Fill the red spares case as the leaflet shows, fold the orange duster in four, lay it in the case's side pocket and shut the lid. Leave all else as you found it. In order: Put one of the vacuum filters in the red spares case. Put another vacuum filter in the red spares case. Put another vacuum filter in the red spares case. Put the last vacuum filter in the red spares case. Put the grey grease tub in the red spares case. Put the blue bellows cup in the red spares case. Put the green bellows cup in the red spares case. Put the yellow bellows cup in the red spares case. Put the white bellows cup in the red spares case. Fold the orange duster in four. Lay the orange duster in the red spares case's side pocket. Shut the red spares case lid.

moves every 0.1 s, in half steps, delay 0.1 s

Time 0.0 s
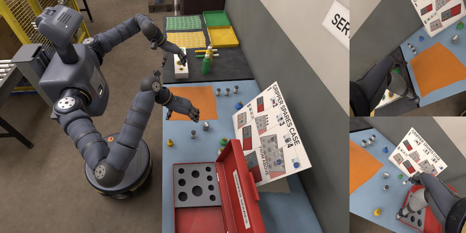C551 R503661377500600500600500507096t515488623i521606624m504606625r487607622l472604602e444649312 L493662469500600500400500493096t515512623i521394624m504394625r487393622l472396602e445637542

hold
B500500497
B500500490
B500500480
R499500497 B500500470
B500500461
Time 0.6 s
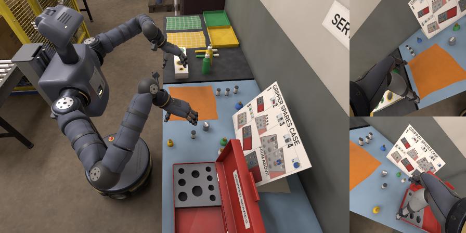C551 R500661371500600500600500502096t515488623i521606624m504606625r487607622l472604602e438649308 L495662463500600500400500498096t515512623i521394624m504394625r487393622l472396602e450637538

L499500497 B500500452
R498500499 L499500497 B500500444
B500500437
R497500498 L499498497 B500500431
B500500426
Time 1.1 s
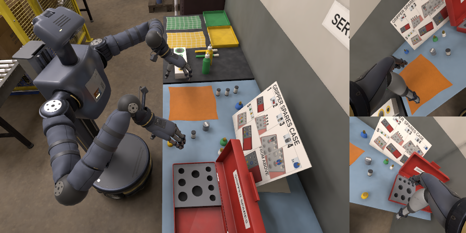C551 R484661344500600500598500481096t515488623i521606624m504606625r487607622l472604602e410649296 L499662435500600500402500519096t515512623i521394624m504394625r487393622l472396602e472637518

B500500422
L498500499 B500500420
R500498500 B500500418
B500500418
B500500419
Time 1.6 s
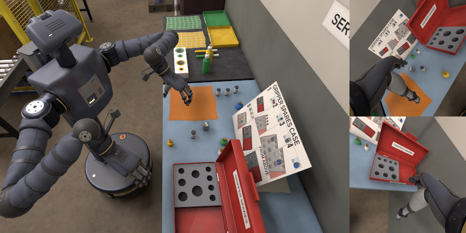C551 R453661314500600500588500453096t515488623i521606624m504606625r487607622l472604602e369649290 L495662397500600500412500547096t515512623i521394624m504394625r487393622l472396602e493637484

B500500421
B500500424
B500500429
B500500435
B500500442
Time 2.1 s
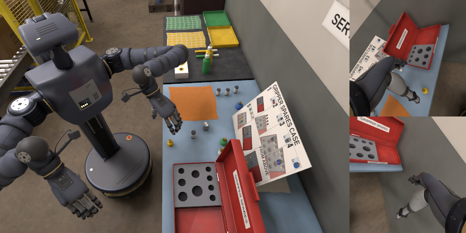C551 R419661296500600500572500431096t515488623i521606624m504606625r487607622l472604602e331649296 L481662364500600500428500569096t515512623i521394624m504394625r487393622l472396602e503637449

B500500450
R502500501 L501500503 B500500458
L502500504 B500500467
B500500476
R503500502 B500500487
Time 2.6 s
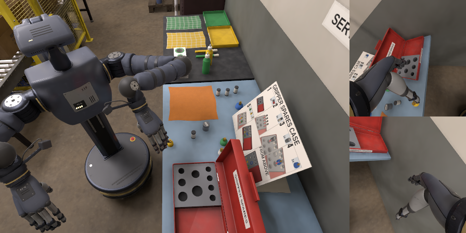C551 R399661290500600500561500421096t515488623i521606624m504606625r487607622l472604602e312649303 L470662349500600500439500579096t515512623i521394624m504394625r487393622l472396602e504637429

L503500502
hold
hold
hold
hold
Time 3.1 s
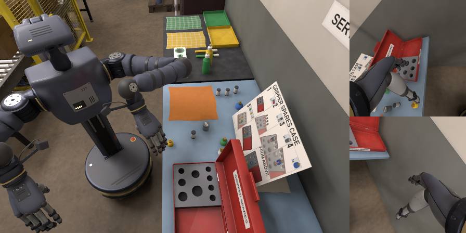C551 R398661290500600500561500420096t515488623i521606624m504606625r487607622l472604602e311649303 L470662348500600500439500580096t515512623i521394624m504394625r487393622l472396602e504637429

hold
Li501500500r500505501
Lm501500500r500528499l501515506
Li502500500m502500500r501560477l505546502
Lr502557452l507562477
Lr505530449l506544454
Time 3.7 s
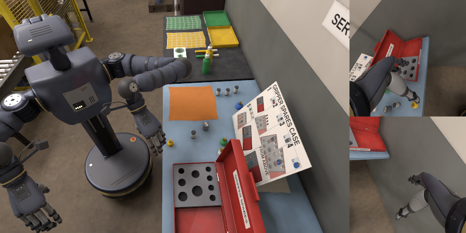C551 R398661290500600500561500420096t515488623i521606624m504606625r487607622l472604602e311649303 L470662348500600500439500580096t515512623i523395624m505394625r486444609l473432608e504637429

Ll504516459
Lr500500490l501501482
hold
L504502508t500494501i500510501m500507500r500500499l500499497
L517508524t500488501i500515501m500512500
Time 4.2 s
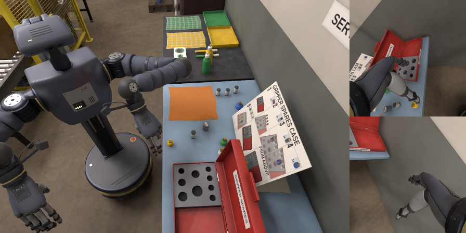C551 R398661290500600500561500420096t515488623i521606624m504606625r487607622l472604602e311649303 L470662348500600500439500580096t515512623i523395624m506394625r490460567l479462562e504637429

L534514546500498500500t500488501i501513500m500512500
L553520568500496500500t500487500i501511500m500512500
L564524583500494500500t500488500i500512500m500512500
L566526587t500488500i500512500m500512500
L566526587500496500500t500488500i500511500m500512500
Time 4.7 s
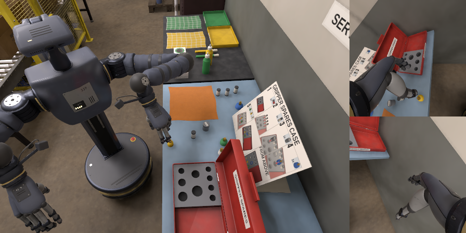C551 R398661290500600500561500420096t515488623i521606624m504606625r487607622l472604602e311649303 L482667364500600500437500578060t515492624i524418625m506415625r490460566l478461560e508643453

L567526586500496500500t500489500i500505500m500511500
L566526584500496500500t500497500i500504500m500505500
L564528586502494501500t500498500m500503500
L566528587
L566526587500496500500t500491498i499505499m500505498r500500498l501500499
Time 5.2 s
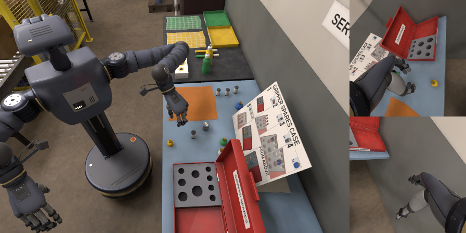C551 R398661290500600500561500420096t515488623i521606624m504606625r487607622l472604602e311649303 L500675387500600500434500575040t515482624i524427625m506426625r490460566l478461560e500646486

L566524587500494500500t500499500i500501500m500501500r500500499l501500500
L564526586500494500500t500500501i500499500r500500501
L566526584t500502501r500500501e441492578
L567528586500496500500e442496567
L567526586500494500500i500499500e446494553
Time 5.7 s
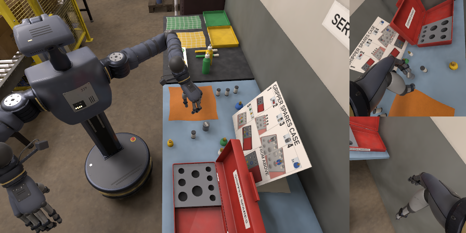C551 R398661290500600500561500420096t515488623i521606624m504606625r487607622l472604602e311649303 L517682411500600500431500573036t515479625i524428625m506428625r490460566l479461559e484644509

L566526587e451496546
L564526586501496498500
L564526586499494497500
L566528587500494500500
L567526586500496500500
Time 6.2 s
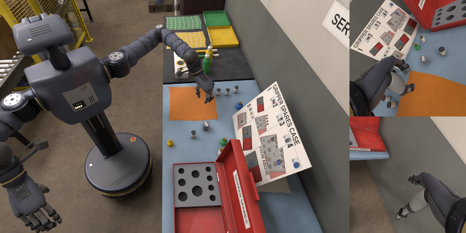C551 R398661290500600500561500420096t515488623i521606624m504606625r487607622l472604602e311649303 L535689434500600500428500569036t515479625i524427625m506428625r490460566l479461559e472643518

L567526586500496500500
L564528586500494500500e491506506
L563526585e495510504
L559524577501496498500e504510498
L552520565501496498500
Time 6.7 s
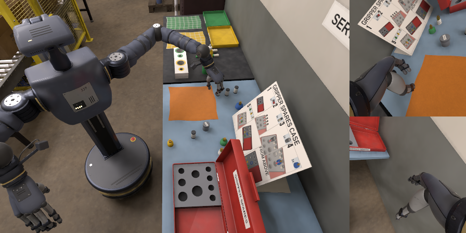C551 R398661290500600500561500420096t515488623i521606624m504606625r487607622l472604602e311649303 L552696457499600499425500566036t515479625i524427625m506428625r490460566l479461559e470644519

L539516549
L525510534
L511504515
L502500504
hold
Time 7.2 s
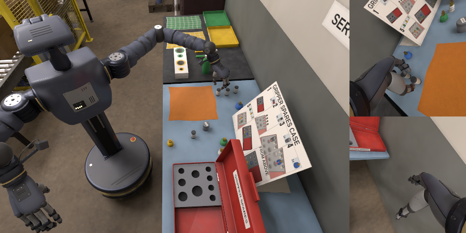C551 R398661290500600500561500420096t515488623i521606624m504606625r487607622l472604602e311649303 L560699467500600500424500565036t515479625i524427625m506428625r490460566l479461559e472645519

L498500499500498500500
hold
hold
L503512502t500499500i500502500m500501500
L505526503
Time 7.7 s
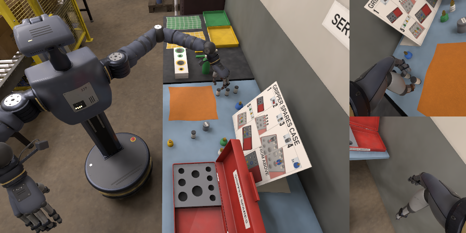C551 R398661290500600500561500420096t515488623i521606624m504606625r487607622l472604602e311649303 L560700467500600500424500565036t515479625i524428625m506428625r490460566l479461559e472645519

L503534502i500501500
L502534501
L500528500
L500522500
hold
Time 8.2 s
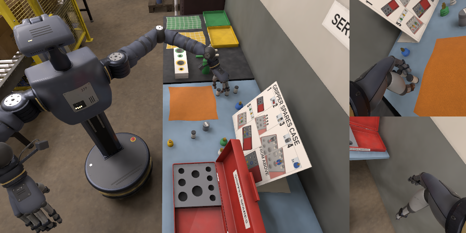C551 R398661290500600500561500420096t515488623i521606624m504606625r487607622l472604602e311649303 L560708467500600500424500565034t515478625i524429625m506429625r490460566l479461559e473645518

hold
hold
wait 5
Lt500495500i500504500m500505500
hold
Lt500495500i500504500m500505500
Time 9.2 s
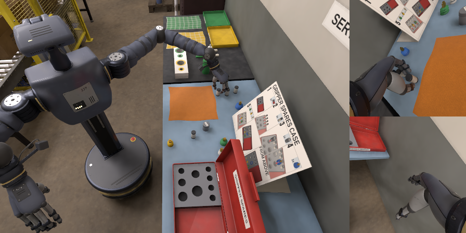C551 R398661290500600500561500420096t515488623i521606624m504606625r487607622l472604602e311649303 L560708467500600500424500565027t515474625i524432625m506433625r490460566l479461559e473645518

Lt500495500i500504500m500505500
Lt500495500i500504500m500505500
Lt500495500i500504500m501505500
Lt499500500i500505500m501500500
Lt500497499i500501500m500502499
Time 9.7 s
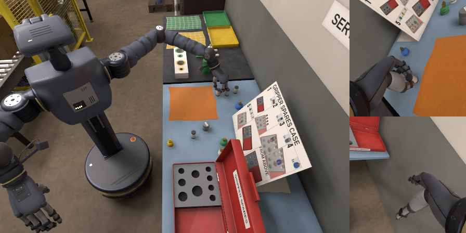C551 R398661290500600500561500420096t515488623i521606624m504606625r487607622l472604602e311649303 L560708467500600500424500565019t515471625i524437626m507437626r490460566l479461559e473645518

Lt500490497i499502499m499505498r500500499l500500499
Lt502484495i499504498m499507497r500500497l500500497
L499486497t501486496
L498464496i499505498r500500497l501500497
L492444480t501488497r500500497
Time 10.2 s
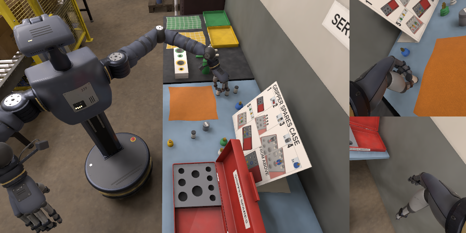C551 R398661290500600500561500420096t515488623i521606624m504606625r487607622l472604602e311649303 L560705467500600500424500565016t516469624i524437625m506437625r490460563l479461556e473645518

L481434450500502500500r500500497l501499498
L470446421r500500497l500500498
L462472403500504500500e519500486
L461492395t500486496i499506499m500507497r500499497l500500498e525504481
L460498392500504500500t500485495i499507498m500508497l500499498e533504474
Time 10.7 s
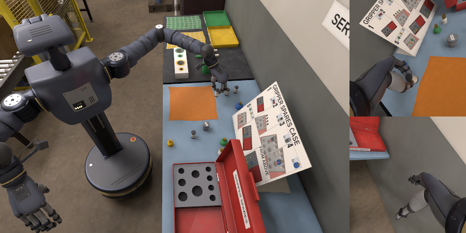C551 R398661290500600500561500420096t515488623i521606624m504606625r487607622l472604602e311649303 L553694446500600500425500566016t516468624i523436625m506437625r490460559l479460553e476644516

L459500394t500487496
L459498394500504500500t501485495r499499499l500499499
L459498394t501487496i499506499l500499499
L459498394499504502500t500488497i500505499m500507498r500499499
L459498394499504502500r500499499l500499499
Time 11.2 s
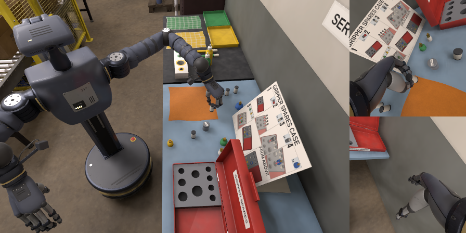C551 R398661290500600500561500420096t515488623i521606624m504606625r487607622l472604602e311649303 L542694418500600500427500569016t516468624i524437625m506437626r490458557l478459551e487645505

L459498394500504500500m500507497
L459498394r500499499
L458498393500504500500
L459500394
L460498392498504499500e542508412
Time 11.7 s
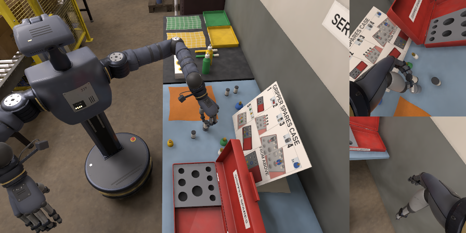C551 R398661290500600500561500420096t515488623i521606624m504606625r487607622l472604602e311649303 L531694389500600500429500571016t515469625i524437625m506437625r490457556l478458551e500648486

L462498393
L465496393500504500500
L470500392
L478500388500504500500
L487498386498504499500
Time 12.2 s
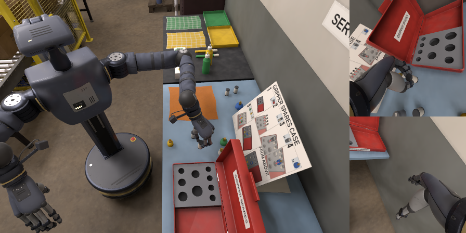C551 R398661290500600500561500420096t515488623i521606624m504606625r487607622l472604602e311649303 L523694360499600500432499573016t515469625i524437625m506437625r490457556l478458551e507651459

L495498387t501487496e501498393
L507498388498502499500t501485495i498506498m500508497
L519498389498504499500t501484495i498507498
L529498391t501483494i498508497m500509496
L535498393499504497500
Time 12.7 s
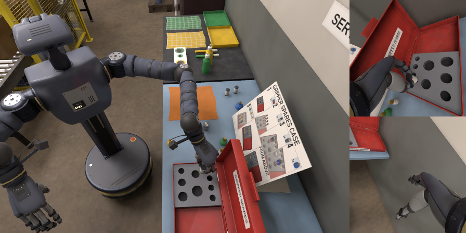C551 R398661290500600500561500420096t515488623i521606624m504606625r487607622l472604602e311649303 L526693330499600500434499575016t516468624i523437625m506437626r490457556l478458551e505651429

L536504403
L531510417498502499500
L523518443
L514526473
L507524493
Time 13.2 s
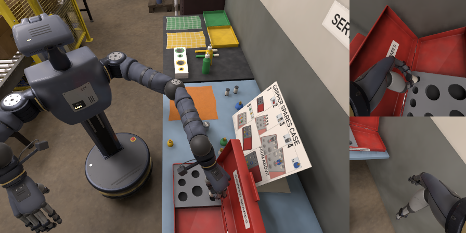C551 R398661290500600500561500420096t515488623i521606624m504606625r487607622l472604602e311649303 L532697311499600500435499576016t516468624i523437625m506438625r490457556l478458551e495652407

L506512499t500486496i499506499m500508497
Lt500489497i500505499m500507498
hold
hold
L500502500
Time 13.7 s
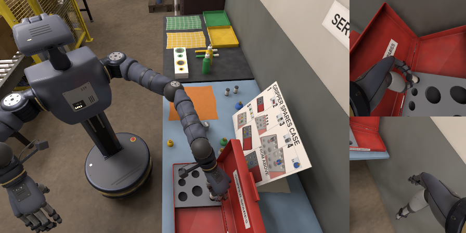C551 R398661290500600500561500420096t515488623i521606624m504606625r487607622l472604602e311649303 L533698310500600500435500576016t516469624i524437625m506437626r490457556l478458551e495653407

L501506498
L501508496
L501508496
L499510497
L500512500
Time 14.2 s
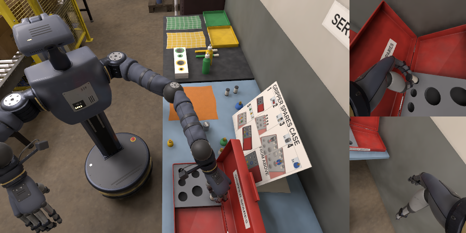C551 R398661290500600500561500420096t515488623i521606624m504606625r487607622l472604602e311649303 L533700310500600500435500576016t516469624i524437625m506437626r490457556l478458551e494654406

L501512503
L501512503
L500512500
L498510499
L500510500
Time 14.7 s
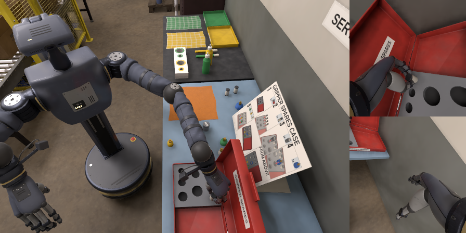C551 R398661290500600500561500420096t515488623i521606624m504606625r487607622l472604602e311649303 L533704310500600500435500576016t516469624i524437625m506437626r490457556l478458551e494655406

L500510500e501498498
L500508500
hold
hold
hold
hold
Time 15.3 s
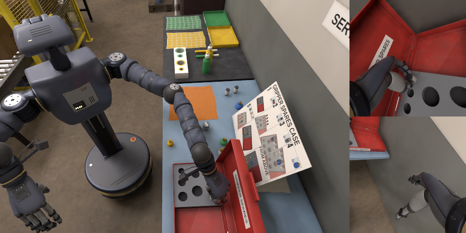C551 R398661290500600500561500420096t515488623i521606624m504606625r487607622l472604602e311649303 L533705310500600500435500576016t516469624i524437625m506437626r490457556l478458551e494655406

hold
L499502502
hold
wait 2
Lt501494498i499503499m500504498
L500500500t500499500i500500501m500501500
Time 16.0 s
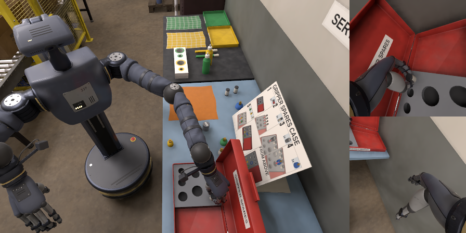C551 R398661290500600500561500420096t515488623i521606624m504606625r487607622l472604602e311649303 L533705310500600500435500576017t516469624i524437625m506437626r490457556l478458551e494655406

Lt500501500i500498500m500498500
Lt500502500i500497500m500497500
Lt500503500i500496500m500496500
Lt500508500i500492500m500492500r500501502l500501501
Lm500492500r500502506l501503503
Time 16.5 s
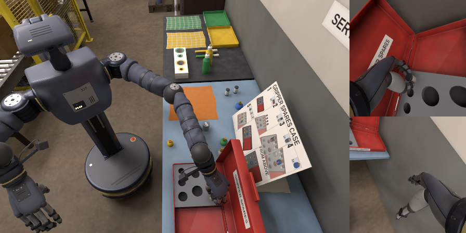C551 R398661290500600500561500420096t515488623i521606624m504606625r487607622l472604602e311649303 L533706310500600500435500576027t516474625i524431626m507432626r490458556l478458551e494655406

Lt499505500r500501504l500501504
Lm500498500r500501503l500501503
Lr500501505l501501505
L500486500
L500464500r500500504l501500504
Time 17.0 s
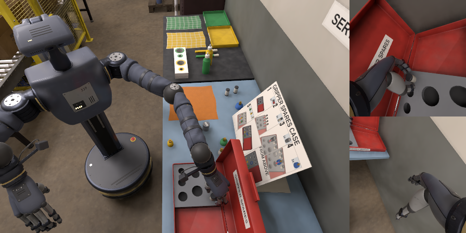C551 R398661290500600500561500420096t515488623i521606624m504606625r487607622l472604602e311649303 L533705310500600500435500576037t515479625i524427625m507427626r490460564l479461558e494655406

L497444515
L492432540500502500500l500500501
L488444570500504500500
L484478593500506500500e548492603
L481504608502506501500e542500614
